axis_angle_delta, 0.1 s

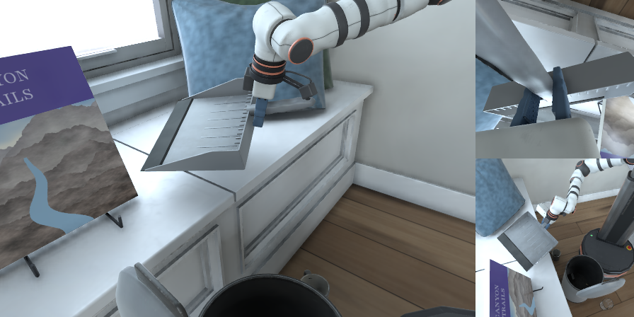R 327 -492 652, 9 -30 -95, 35 90 -25, 24. Camera 471 133 925, -13 -86 -50, -98 17 -5

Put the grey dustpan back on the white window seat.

position: 3.1 -3.0 0.7; rotation: 0.25 -0.49 -0.84 9.0; gripper: 0.0
